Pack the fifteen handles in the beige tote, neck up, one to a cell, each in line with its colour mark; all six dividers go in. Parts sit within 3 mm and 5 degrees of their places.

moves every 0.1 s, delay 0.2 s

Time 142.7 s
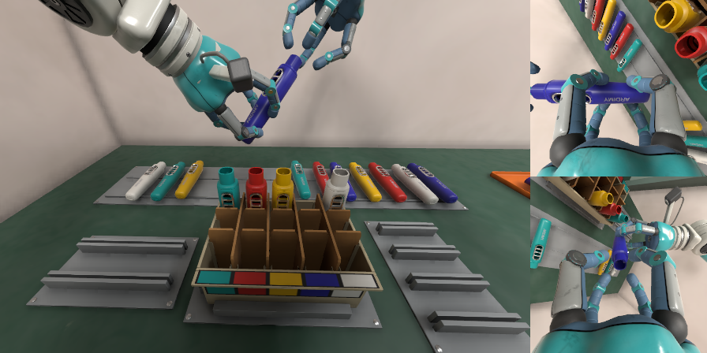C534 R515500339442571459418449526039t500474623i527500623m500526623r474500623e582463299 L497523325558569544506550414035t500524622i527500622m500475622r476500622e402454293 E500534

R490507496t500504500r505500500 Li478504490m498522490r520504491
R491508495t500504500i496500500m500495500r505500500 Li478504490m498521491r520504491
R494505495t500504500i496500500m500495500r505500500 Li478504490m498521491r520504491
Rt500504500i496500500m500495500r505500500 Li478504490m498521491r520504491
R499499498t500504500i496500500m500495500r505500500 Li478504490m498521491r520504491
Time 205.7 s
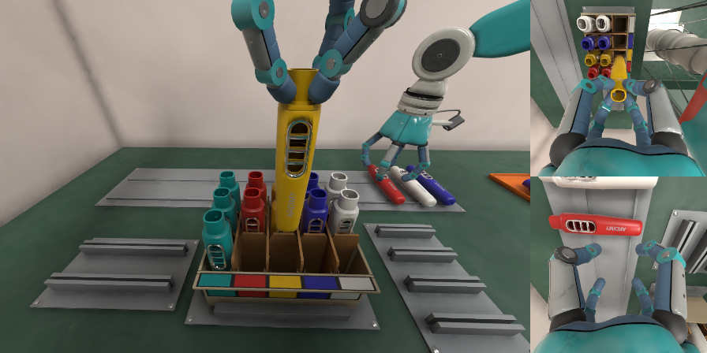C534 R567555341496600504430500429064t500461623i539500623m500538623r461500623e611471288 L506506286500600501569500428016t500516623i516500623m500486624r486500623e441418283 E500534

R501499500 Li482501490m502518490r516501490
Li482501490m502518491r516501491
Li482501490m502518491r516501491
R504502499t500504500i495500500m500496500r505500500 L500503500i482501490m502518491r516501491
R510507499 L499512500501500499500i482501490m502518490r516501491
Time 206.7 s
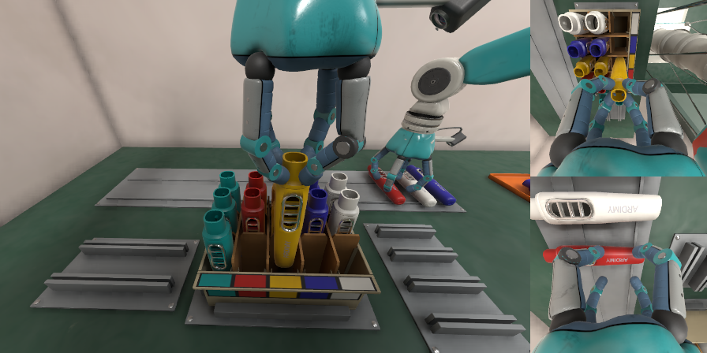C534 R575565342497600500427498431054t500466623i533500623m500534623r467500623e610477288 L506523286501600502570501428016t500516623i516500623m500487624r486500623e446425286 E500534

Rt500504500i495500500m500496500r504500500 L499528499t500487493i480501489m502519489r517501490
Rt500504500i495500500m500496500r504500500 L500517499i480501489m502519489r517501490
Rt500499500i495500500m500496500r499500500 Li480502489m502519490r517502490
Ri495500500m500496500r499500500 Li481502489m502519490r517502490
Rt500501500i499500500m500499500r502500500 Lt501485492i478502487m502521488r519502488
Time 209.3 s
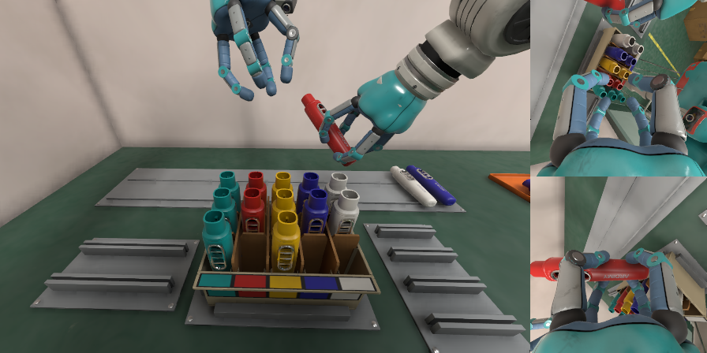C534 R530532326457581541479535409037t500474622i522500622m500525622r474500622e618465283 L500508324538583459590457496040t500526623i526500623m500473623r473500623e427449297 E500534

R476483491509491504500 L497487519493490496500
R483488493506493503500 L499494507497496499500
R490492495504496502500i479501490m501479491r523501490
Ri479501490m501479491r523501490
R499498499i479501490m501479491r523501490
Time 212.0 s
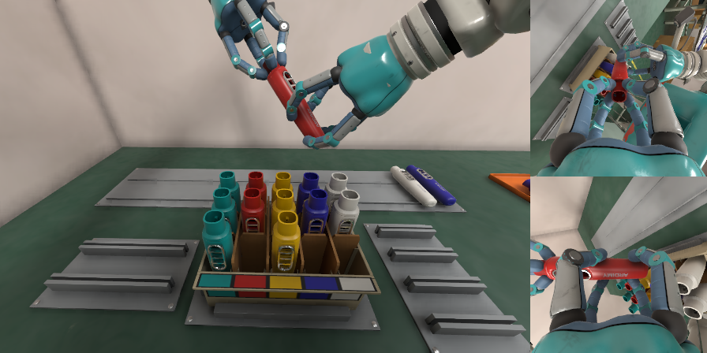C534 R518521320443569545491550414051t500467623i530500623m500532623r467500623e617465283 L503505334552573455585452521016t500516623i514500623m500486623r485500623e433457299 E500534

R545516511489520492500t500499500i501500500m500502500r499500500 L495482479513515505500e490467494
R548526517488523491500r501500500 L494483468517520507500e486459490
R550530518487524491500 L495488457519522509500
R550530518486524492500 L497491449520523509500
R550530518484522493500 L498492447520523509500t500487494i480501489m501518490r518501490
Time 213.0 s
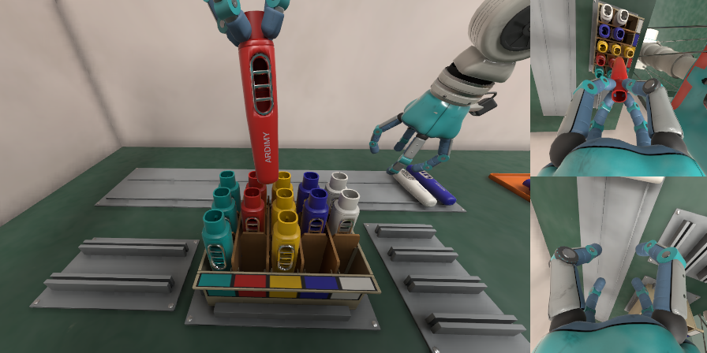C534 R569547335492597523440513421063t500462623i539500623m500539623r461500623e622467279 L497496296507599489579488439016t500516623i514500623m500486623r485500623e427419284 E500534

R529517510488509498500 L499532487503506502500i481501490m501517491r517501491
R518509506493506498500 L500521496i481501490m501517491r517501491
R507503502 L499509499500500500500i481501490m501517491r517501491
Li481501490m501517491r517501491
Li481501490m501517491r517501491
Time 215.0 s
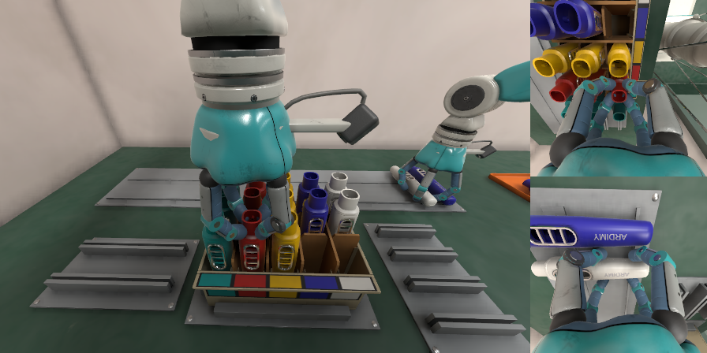C534 R592570341497600500428498430043t500470623i527500623m500526623r470500623e617481283 L496539286502600501569500428016t500516623i514500624m500486623r485500623e444434291 E500534

Rt500517494i478500490m500477489r524500491 Li474501484m502523486r523501486
R499494499t500517493i477500489m500477489r523500490 Lt500491496i486501493m501512494r512501494
R499485499r521500491e502487500 Lt500501500i500500501m500500501r501500500
R491476497503497501500e507481497 L500500499t500502500i502500500m500498500r499500500
R477470494507493503500t500515494 Lt500503500i503500500m500497500r497500500
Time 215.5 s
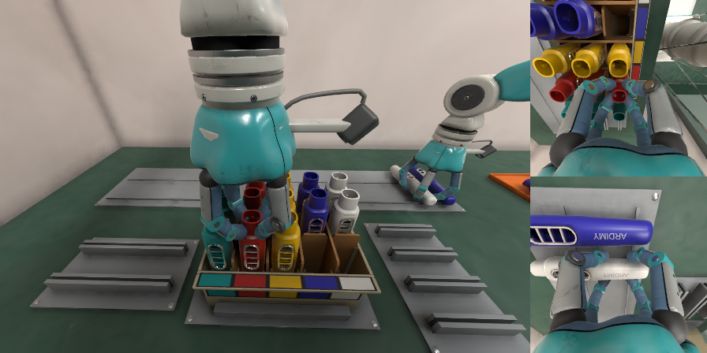C534 R592569341497600500428498430037t500473622i524500622m500524622r474500622e618478283 L496538286502600501569500428016t500516623i514500624m500486623r485500623e444434291 E500534

R465469490510489504500 L499500499t500503500i503500499m500496500r496500500
R457471488512486505500 L499498499t500507500i510500499m500490500r491500500
R453474487514485506500 L499487501499499499500t500507500i510500499m500486500r488500500
R451474487515484507500 L498471505498497499500m500491500r491500500
R451473486514484507500 L493461517493492497500t500503500i504500500r496500500
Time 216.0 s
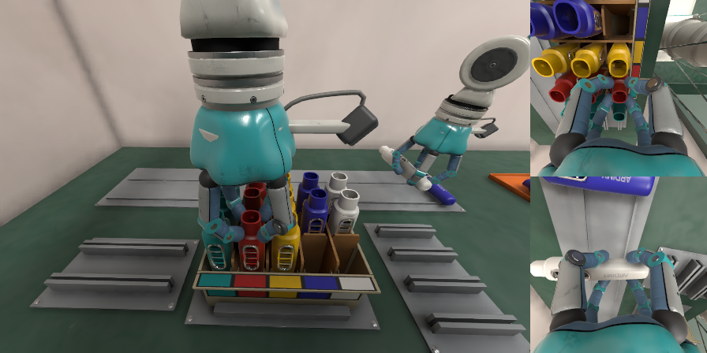C534 R575554336489598515442506419036t500473622i524500622m500524622r474500622e623469278 L496538286501600501569500428029t500522623i521500623m500480623r479500623e443433291 E500534

R451473486514484507500e499491501 L485460535484484495500
R450474488515484507500 L480463547479479492500
R450475488515484507500 L481466551478477491500r501500500
R452474486514484507500 L489468549478476491500
R452474486514484507500 L499469548478475491500
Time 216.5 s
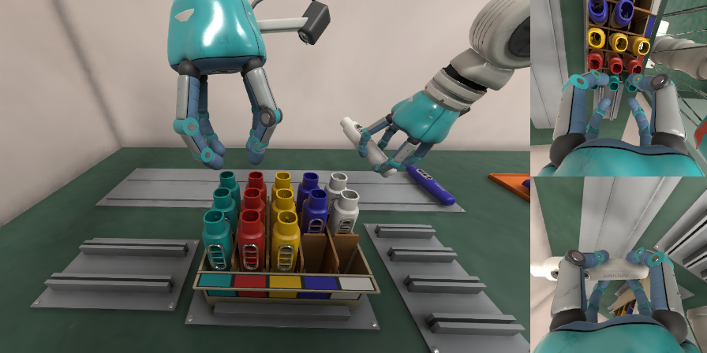C534 R550541330471590534464523409036t500473622i524500622m500524622r474500622e624466278 L491521300511598482582481447040t500527623i527500623m500473623r472500623e423435292 E500534

R453475488514485507500m501479490 L508472548479475491500
R456477488513486506500m501479490 L517476547481476491500
R463480489511488505500m501479490 L521480541484479492500
R473484492508492504500m501479490 L519485530488483494500
R484490495504495502500m502479490 L513491518493489497500
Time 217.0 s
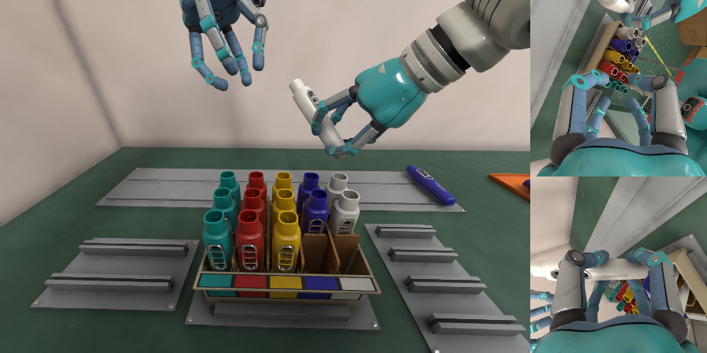C534 R524528323449574544487543411036t500474622i524500622m500524622r474500622e618468283 L493505327542580457589454501040t500527623i527500623m500473623r473500623e422450297 E500534

R493495497502498501500m502479490 L505495507497496499500
Rm502479490
Rm502479490
Rm502479490
Rm502479490
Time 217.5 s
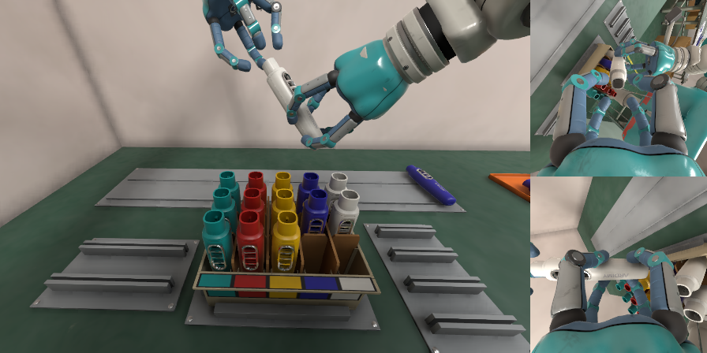C534 R516523321443569545492550414036t500474622i524500622m500524622r474500622e615469285 L499501336553572455584451522040t500527623i527500623m500473623r473500623e431456299 E500534

Ri479501489m502479490
Ri479501489m502479490 L502500499t500495500i495500500m500505500r504500501
Ri479501490m502479491r521501491 L505504498
Ri479501490m502479491r521501491 L507508496t500495500i495500500m500505500r504500500
Ri479501490m502479491r521501491 L508509494t500495500i495500500m500505500r506500500
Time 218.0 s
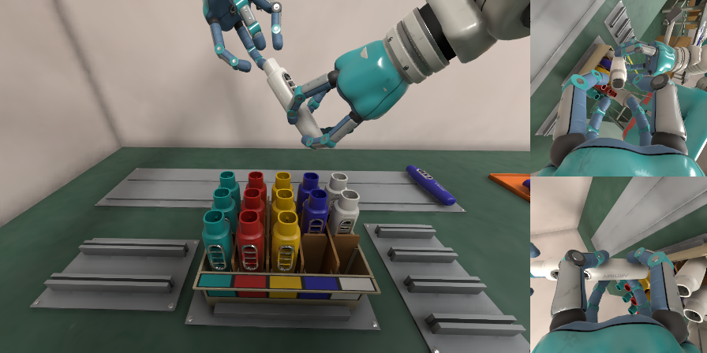C534 R516523321443569545492550414036t500474622i523500622m500524622r474500622e615469285 L500501336553572455584451521036t500524623i525500623m500475623r475500623e432456299 E500534

Ri479501490m502479491r521501491 L506507495t500495500i495500500m500505500r506500500
Ri479501490m503479490r521501490 L503503497t500495500i495500500m500505500r505500500
Ri479501490m503479490r521501490 Lt500495500i495500500m500505500r506500500
Ri479501490m503479490r521501490 Lt500499500i495500500m500505500r506500500
Ri479501490m503479490r521501490 Lt500501500i495500500m500505500r506500500
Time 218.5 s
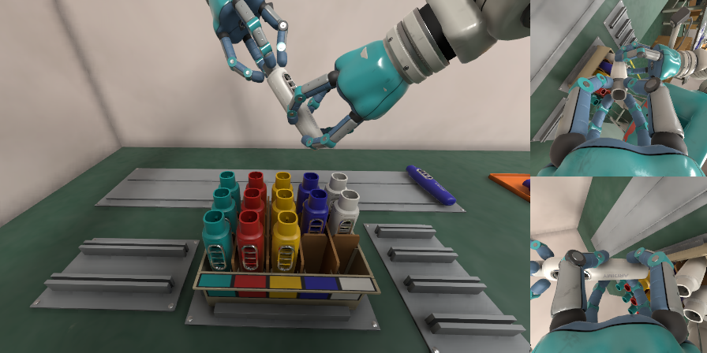C534 R516523321443569545492550414036t500474622i523500622m500524622r474500622e615469285 L503505334553572455585451521023t500518623i519500623m500481623r481500623e432458299 E500534

Rt500515493i479501490m503479490r521501490 Lt500497499i497500499m500503499r503500499
Ri479501490m503479490r521501490 Lt500489495i488500493m500511494r512500493
Ri479501490m503479490r521501490 Lt500484492i479500487m500520488r521500487
Ri479501490m503479490r521501490 Lt500482490i475500484m500524485r525500484
Ri479501490m503479490r521501490 Li476500485e498504500
Rt500511495i484501493m502484493r517501493
R500498500t500504499i494500498m501494498r506500498 Lt500488494i483500491m500516491r517500491e496507501
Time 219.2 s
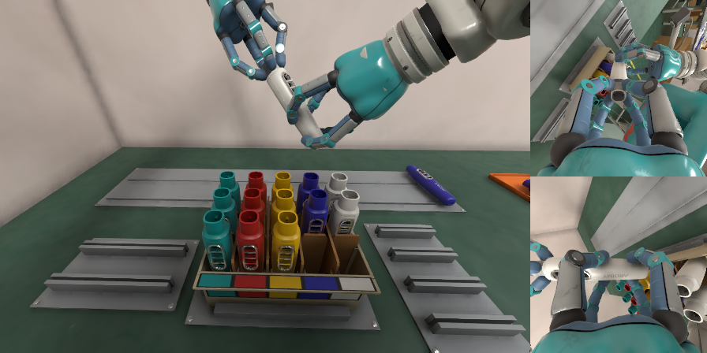C534 R516523321443569545492550414036t500474622i523500622m500524622r474500622e615469285 L503505334553572455584451521016t500515623i515500623m500486623r486500623e432458299 E500534

Rt500499500i501500500m500501500r499500500 L499498500e498506500
R499498499t500498500i502500500m500502500r498500500 Le497505500
R500497498t500497500i503500500m500503500r497500500 L499498499
R506492494t500497500i503500500m500504500r497500500
R514488491499501499500t500490500i512500500m500513500r490500500 L501498497501500500500
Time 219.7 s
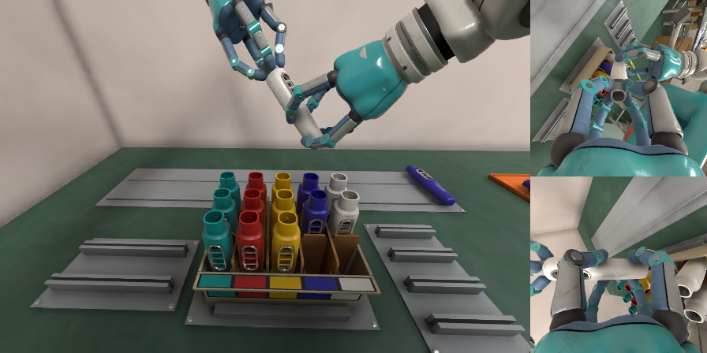C534 R516523321443569545492550414041t500471622i526500622m500526623r471500622e615469285 L502505334553572456584451521016t500515623i515500623m500485623r486500623e432460299 E500534

R529494496496507497500i512500500r490500500 L504497492503502501500
R543505503492514494500t500494500m500509500r493500500 L507495486506506503500
R551517511490520492500i504500500 L514492475511512505500
R554526518489523491500i501500501r499500501 L519489464515518507500
R555529519487524491500t500500501 L522488457518521508500
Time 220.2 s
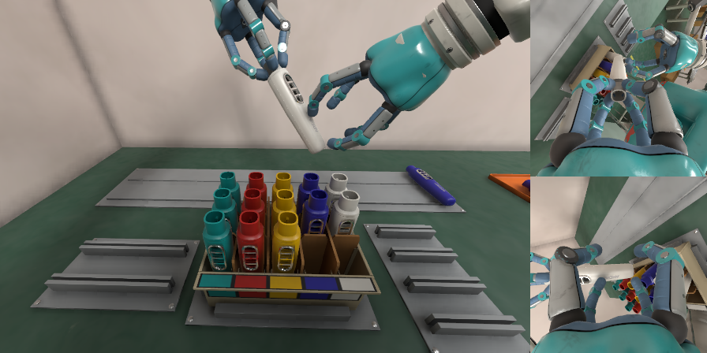C534 R531523321454576547483544412063t500461623i538500622m500538623r462500622e623464278 L504504330548577457587452513016t500515623i515500623m500485623r486500623e431456299 E500534

R556528519487524491500 L524488455519522509500
R557528517486522493500 L524488454520523509500
R558528516484520495500 L524488453520523509500
R558527517482517497500 L524488452519523509500
R557526517480515498500 L524492453519522509500i483499491r517499490
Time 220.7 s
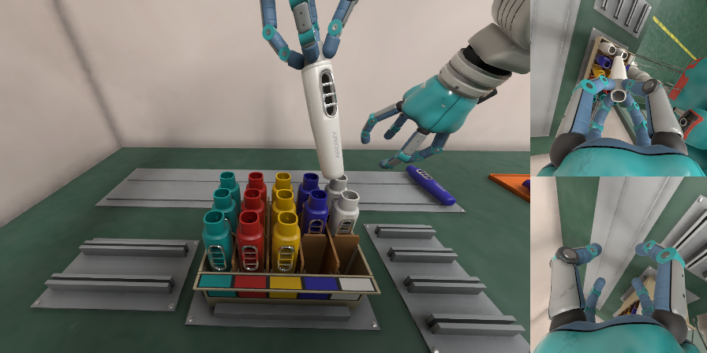C534 R562540332486592538450526417064t500461623i538500623m500539623r461500623e627466275 L516499307519595474588471462016t500515623i515500623m500485623r486500623e440438293 E500534

R555525516480513498500 L521508459517519507500i483499491r517499490e535478480
R552524515482512498500 L516525467513515506500t500487493i483499491r517499490
R541519512486510498500 L509530481507509503500i483499491r517499491
R528512509490507498500 L503526494502503501500i483498491r517498491
R514505505 L499515499i483498491r517498491
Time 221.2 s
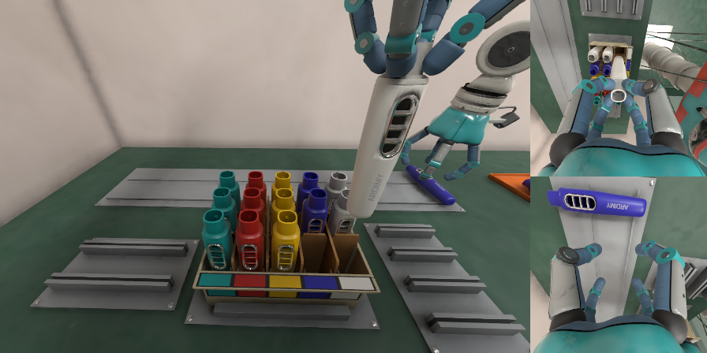C534 R590553340496600508432503427064t500461623i538500623m500539623r461500623e624471278 L525503287501600499572498430016t500515623i515500623m500485623r486500623e455428286 E500534

Li483498491r517498491
Li483498491r517498491
Li483498491r517498491
Li483498491r517498491
Li483498491r517498491
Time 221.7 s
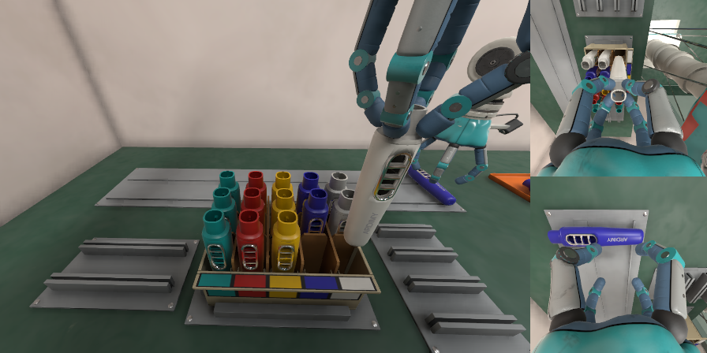C534 R597557342498600500428498431064t500461623i538500623m500539623r461500623e621475280 L526510286500600501570500428016t500515623i515500623m500485623r486500623e458431286 E500534

R504502499t500506500i495500500m500495501r505500500 L501504499i483498491r517498491
R510507499e500502500 L501513499500500501500i483498491r517498491e503516507
R514515499t500506500i495500500r505500500 L501524499i483498491r517498491e505523509
R515521500t500506500i494500500m500495500r506500500 L501534500i483498491r517498491e506527509
R511523499t500506500i494500500m500494500r506500500 L500541499i483498491r517498491e505533510
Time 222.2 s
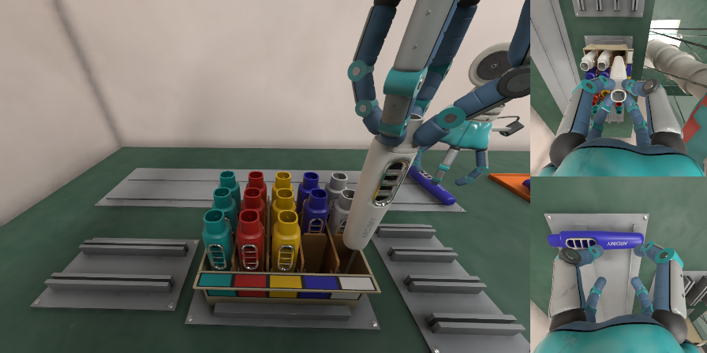C534 R599559342498600500428498431057t500466624i536500623m500536623r464500623e621475280 L526513286500600500570500428016t500515623i515500623m500485623r486500623e458434287 E500534

R505520499t500506500i494500500m500494500r506500500 L500543499i483498491r517498491e505534509
R501513499t500506500i494500500m500494500r506500500 L500537499500500500500i483497491r517497491
R499505499t500506500i494500500m500494500r503500500 L500528499i483497491r517497491
Rt500501500i494500500m500499500r501500500 L499517499i483497491r517497491e501517503
R500499499i494500500r501500499 L499506499i483497491r517497491
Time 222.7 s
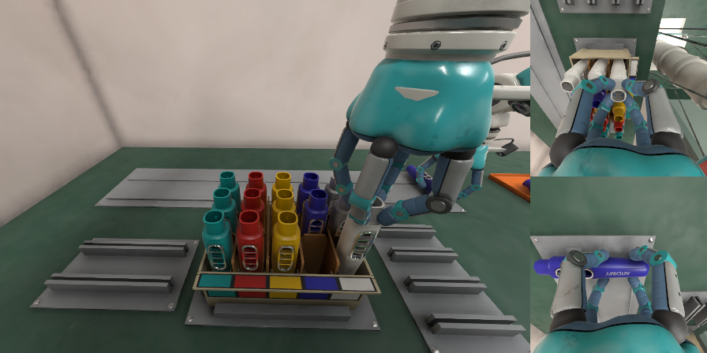C534 R604570342498600500428498431042t500473624i528500623m500529624r470500624e620482280 L526534286499600500570500428016t500515623i515500623m500485623r486500623e461450292 E500534

Rt500507497i494500497m500492497r508500497 Li484497491r516497491
Rt500514494i486500493m500482493r518500493 L500500499t500485492i481497490m500519489r519497489
Rt500520491i478500489m500474488r527500489 Lt500484491i479497488m500521488r521497488
Rt500520491i477500489m500474488r527500488 Lt500482490i477497487m500523486r523497486
Ri478500489 Li477497487r523497486
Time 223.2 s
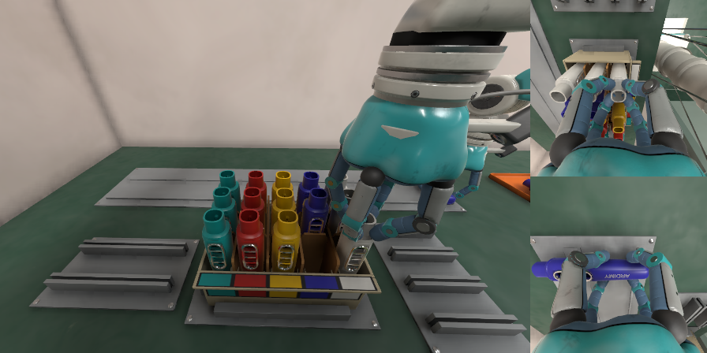C534 R604570342498600500428498431036t500476623i522500622m500526623r471500623e620482281 L526538286500600500570500428016t500515623i515500623m500485623r486500623e461453292 E500534

R500494499 Lt500491495i488498494m500512494r512498494
R499485499t500518492 L500501499t500501500i500500501m500501500r500500501
R490476498502497501500 Lt500502500i502500500m500499500r499500500
R477472494506494503500 Lt500503500i503500500m500497500r497500500
R465472490509491504500 L499499499t500503499i503500499m500496499r496500499
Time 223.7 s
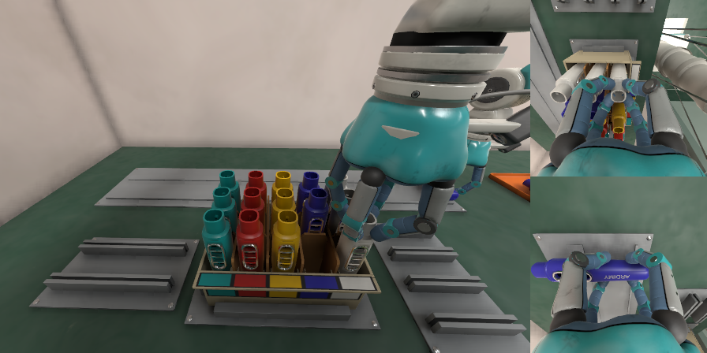C534 R603566342498600501428499431035t500476623i522500622m500525623r472500623e620480280 L526538286500600500570500428018t500516623i516500624m500485623r485500624e461454292 E500534

R456474488511488505500e510480492 L500497499t500508500i508500500m500492500r490500500
R451476488512487506500 L499487501499500500500t500508500i509500500m500491500r488500500
R450477487512487506500 L497471505497499500500i507500500r492500500
R451477487512486506500 L489463518491495499500t500503500
R450476487513486506500m499476488 L480464536481490498500
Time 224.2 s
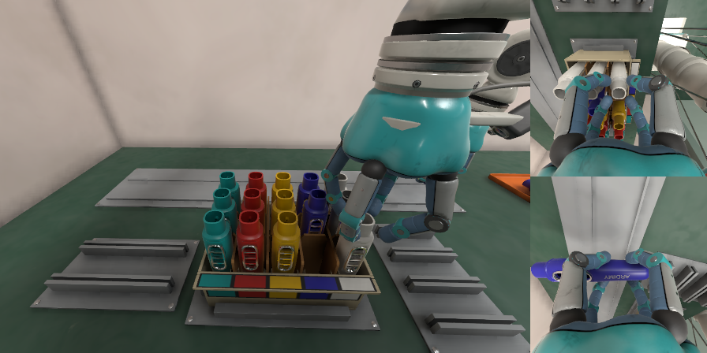C534 R578552336486597520445509417035t500476623i522500622m500525623r472500623e627469275 L526533287499600498570499429036t500525623i525500623m500475623r474500623e459451293 E500534

R450477488513486506500m499476488 L472468548475486498500
R450478488513486506500m499476489 L470470550475483498500
R451477488513486506500m498476489 L471470549477479496500
R450476487512486506500m498476489 L472471548480474494500
R450476487512486506500m498476488 L471472547483469492500
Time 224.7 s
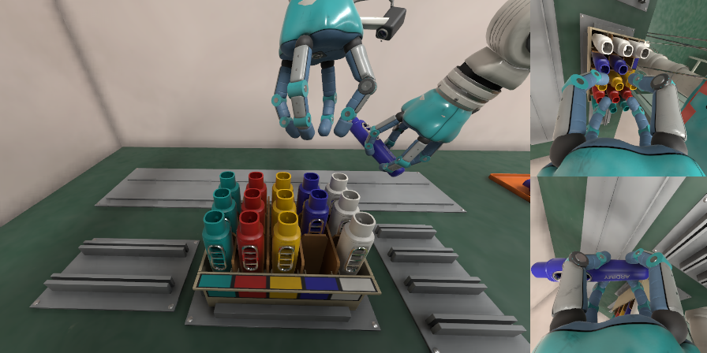C534 R553540330470589535464523410035t500476623i522500622m500525623r472500623e627468275 L514517307508593463584474453039t500527623i527500623m500474623r473500623e445456297 E500534

R450477488513487506500m498476488e488502512 L470472547486465490500
R452478488512487506500m498476489e486505513 L474475541488469490500
R454479488511488505500m498476489e486508513 L481480530491477492500
R463482490509490505500m498476489e487506511 L489488518495487495500
R473486493507493504500m498476488 L496494507498495498500
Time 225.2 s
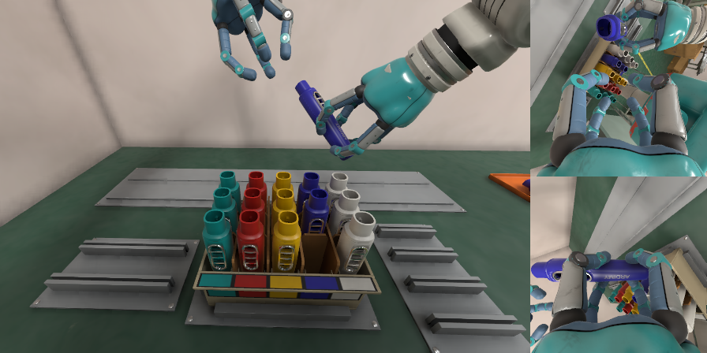C534 R526528324451575543484541410035t500476623i522500622m500525623r472500623e621469281 L501503332548575454587453514039t500527623i527500623m500474623r473500623e432461299 E500534

R484491495504496502500m498476488
R493496497m498476489
Rm498476489
Rm498476489
Rm497476488
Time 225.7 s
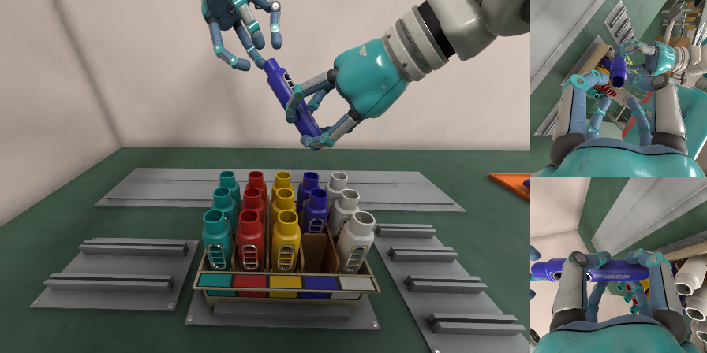C534 R516523321443569545490548413035t500476623i522500622m500525623r472500623e616471285 L499500336554572455584451522039t500527623i527500623m500474623r473500623e429461299 E500534

Rm497476488 L502501499t500495500i495500500m500504500r504500500
Rm497476488 L506506499499501500500
Rm497476489 L509510497
Rm497476489 L509510495t500495500i495500500m500504500r504500500
Rm497476489 L506507495i495500500m500504500r504500500
Rm497476488 L503502497500500500500t500496500i495500500m500504500r504500500
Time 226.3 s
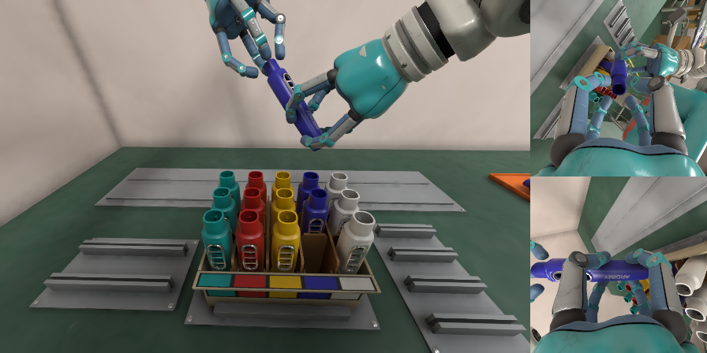C534 R516523321443569545490548413035t500476623i522500622m500525623r472500623e615471285 L502504335553571454585451522030t500521623i522500623m500478623r477500623e432464299 E500534

Rm497476488 L501499498t500495500i495500500m500504500r504500500
Rm497476489 Lt500495500i495500500m500504500r504500500
Rm497476489 Lt500501500i495500500m500504500r504500500
Rm497476489 Li500500499m500504500r504500500
Rm496476488 Lm500505500r504500500
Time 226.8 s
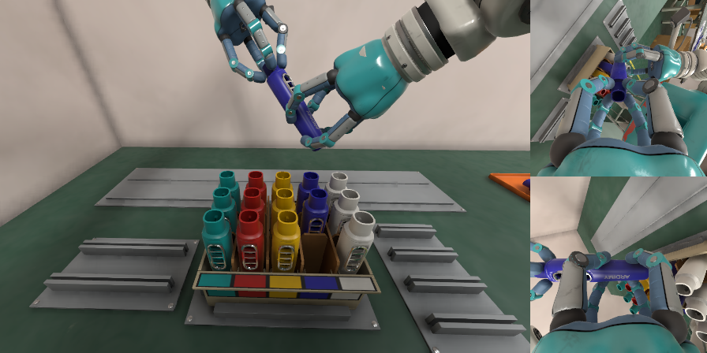C534 R516523321443569545490548413035t500476623i522500622m500525623r472500623e616471285 L503505334553571454585451522020t500516624i517500624m500483623r482500623e432464299 E500534

Rt500509496i489500495m498487495r514500495 Lt500498500i497500499m500501500r501500500
R500498500t500501500i499500500m500499500r500500501 L500498499t500492497i487500495m500509495r509500495
Rt500499500i501500500m500501500r499500500 Lt500487494i480500491m500516491r516500491
Rt500498500i502500500m500502500r498500500 L500498499t500487493i481500490m500516490r517500490
R501497498t500497499i503500499m500503499r497500499 Lt500488494m500515491r516500491
R503495496t500491500i509500500m500507500r493500500
R509489492499501500500t500489500i513500500m500510500r491500500 L499495498501502501500m500515492
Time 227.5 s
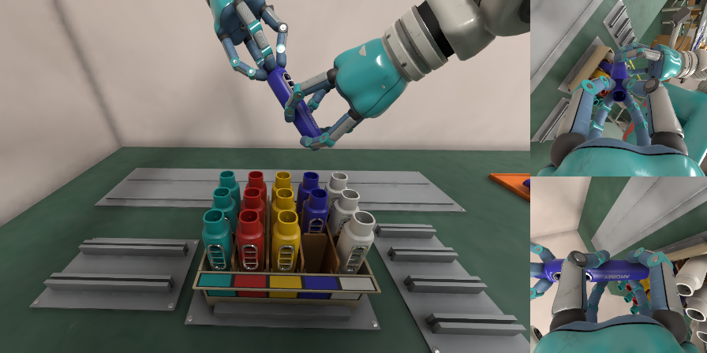C534 R516523321443569545490548413040t500474623i524500623m500528623r469500623e616471285 L503505334553571454585451522016t500516623i515500623m500486622r485500622e432464299 E500534

R519483487498502499500t500492500i509500501m500507500r492500500 L498490497504505502500
R530484485493507496500t500497500r496500500 L499485490508509504500
R538492487487514494500m500501500r501500500 L502482478513515506500
R541496490483518492500t500501500r504500500 L508483466518520507500
R543496491482519492500 L515487456520522508500
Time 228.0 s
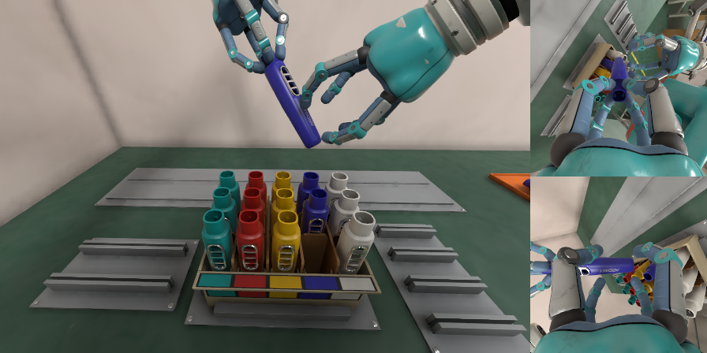C534 R526517316450575544485542411059t500463623i535500623m500536623r460500623e623462278 L502501331545577455588454509016t500516623i515500623m500486622r485500622e431458299 E500534

R542493492482520492500m500499500 L518490449520522508500e502466493
R541489493481520491500 L519492447520523509500e510466491
R540484495481520491500 L519493447520523509500e517466489
R539481495482519491500 L519494446520523508500i481499490m499514492r515499492
R537479495483519492500 L518504450518521508500i481499489m499514492r515499492
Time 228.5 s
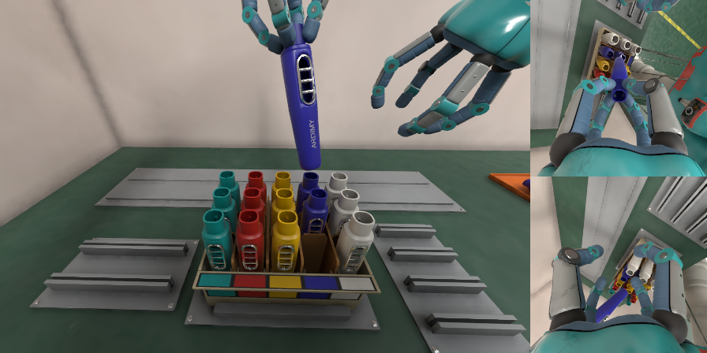C534 R550515312477593528456515412058t500464623i535500623m500536623r464500623e628451271 L510497307516596476586475457016t500516623i515500623m500486622r485500622e434440295 E500534

R534479495483518492500 L515522457515517507500i481499489m499514492r515499492
R529482496485515493500 L509532471510512504500i481499489m499514492r515499492
R521486498490511495500 L504530488
R512491498494507497500 L500521498501501500500t500488494i480499489m499515492r516499491
R505495499 L500509499i480499489m499515492r516499491
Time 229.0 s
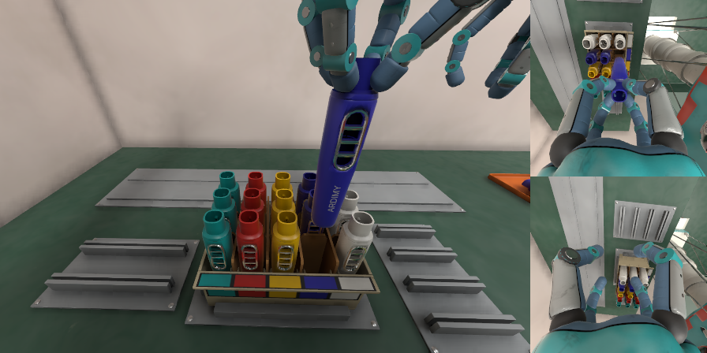C534 R569506310496600503431499428058t500464623i535500623m500536623r464500623e629446267 L516506286501600500569500428016t500516623i515500623m500486622r485500622e446435291 E500534

R501498499 L500501499i480499489m499515492r516499492
Li480499489m499515492r516499492
R499499499500500500500 Li480499489m499515492r516499492
Li480499488m498515492r516499491
L500500499i480499488m498515492r516498491
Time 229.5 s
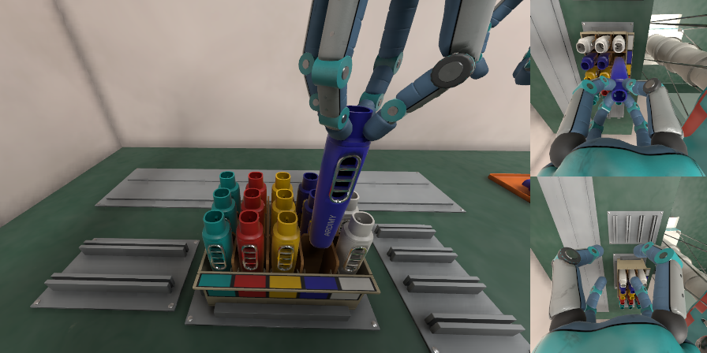C534 R571504310498600499428498431058t500464623i535500623m500536623r464500623e629446267 L516511286501600500569500428016t500516623i515500623m500486622r485500622e447436292 E500534

R500499499 L500507500i480498488m498515492r516498491
L499517500i480498488m498515492r516498491
L500529500i480498488m498515492r516498491
L500539499i480498488m498515492r516498491e507519505
L500542499i480498488m498515492r516498491e508522505
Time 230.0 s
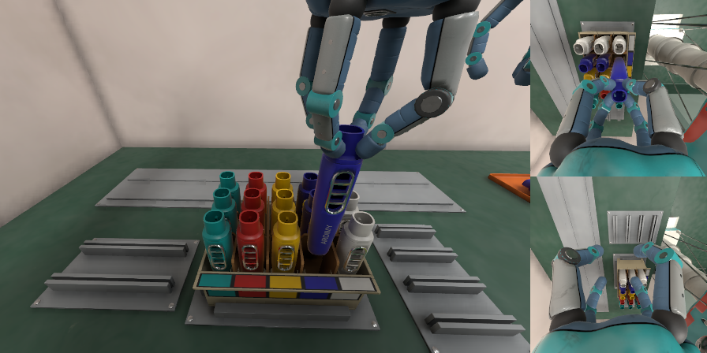C534 R571504310498600499428498431058t500464623i535500623m500536623r464500623e629446267 L516516286501600500569500428016t500516623i515500623m500486622r485500622e447438293 E500534

L500540499500500499500i480498488m498515492r516498491e508521504
L500533499i480498488m498515492r516498491e507519503
L500523499i480498488m498514492r516498491
L500511499i480498488m498514492r516498491
Li480498488m498515492r516498491
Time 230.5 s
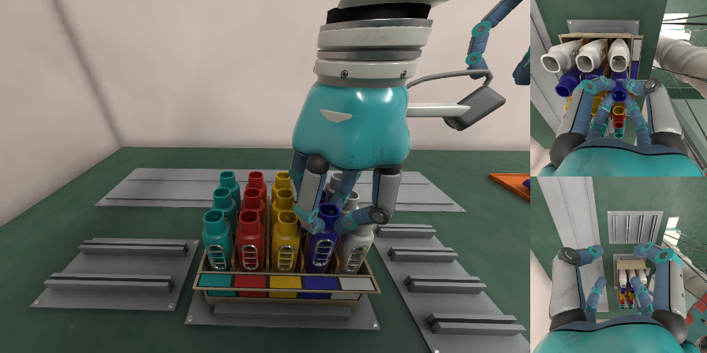C534 R571504310498600499428498431058t500464623i535500623m500536623r464500623e629446267 L516538286501600500570499428016t500516623i515500623m500486622r485500622e452451295 E500534

Lt499487493i478498487m497516492r517498491
Lt499485492i476498485m497518490r519498489
Lt500488494i481498489m498514493r516498492
Lt500496498i493499497m499505498r506499498
L500500499t500501500i501500500m500499500r499500500
Lt500502500i502500500m500498500r498500500
Lt500503500i503500500m500497500r497500500
L499498499t500504500i504500500m500496500r496500500
L499494499t500509500i510500500m500489500r489500500
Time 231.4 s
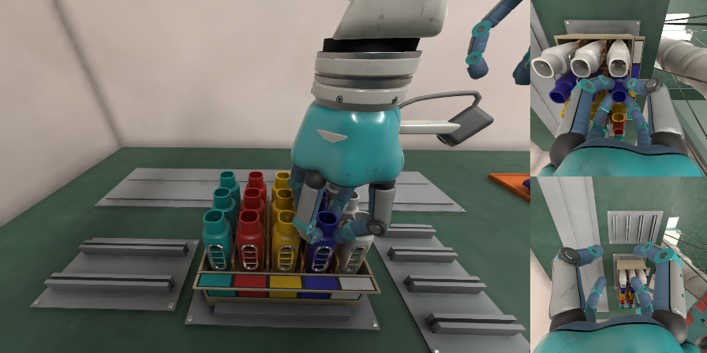C534 R571504310498600499428498431058t500464623i535500623m500536623r464500623e629446267 L516539286502600500570499428021t500518623i517500623m500484622r483500622e452451295 E500534

L497481501t500507500
L490468503r493500500
L470467510501500501500i503500500m500497501r497500501
L450472517502500501500
L439476520502500501500
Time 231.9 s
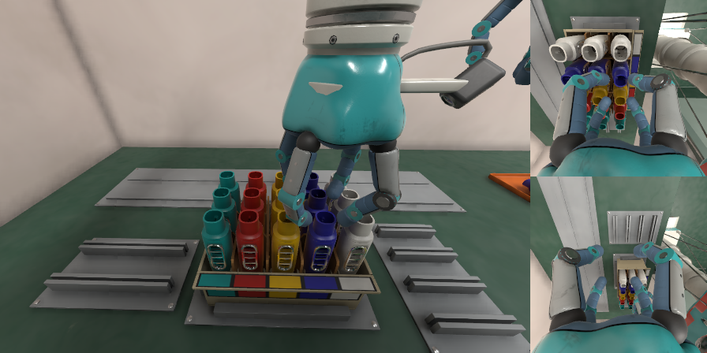C534 R571504310498600499428498431058t500464623i535500623m500536623r464500623e629446267 L510528288501600501570500428039t500527623i526500623m500474623r473500623e444444295 E500534

L437477521502500501500e437480491
L437477521
L438477521
L437478521
L438478521499500501500
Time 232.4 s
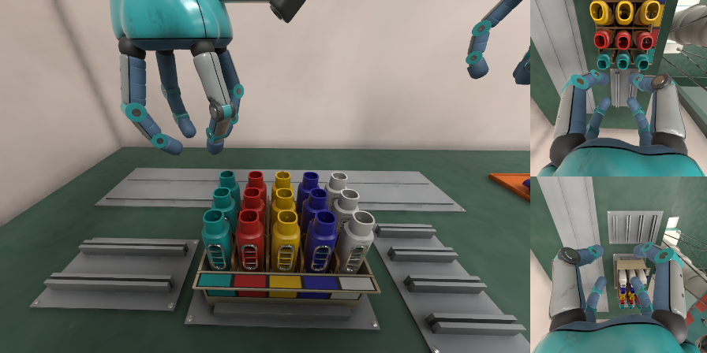C534 R571504310498600499428498431058t500464623i535500623m500536623r464500623e629446267 L480517299501600504570502428040t500527623i527500623m500474623r473500623e416436292 E500534

L440478520498500501500e453497472
L443479519497500501500e460497472
L454483515
L469488510
L485493505
